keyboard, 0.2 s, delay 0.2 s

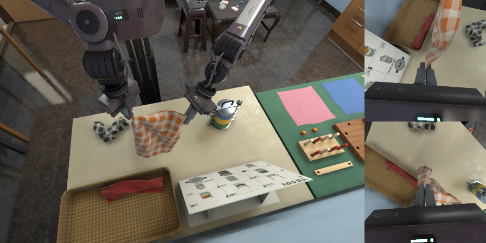R -172 474 304, 0 100 0, 56 0 83, 3. L 18 558 333, -46 79 -39, -51 13 85, 2. Base. Camera 844, 1 86 51, 100 -1 0

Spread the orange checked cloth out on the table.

R> d3 f3 s7 q7 x3 L> d7 r12 s3 i3 e3 l3 x2
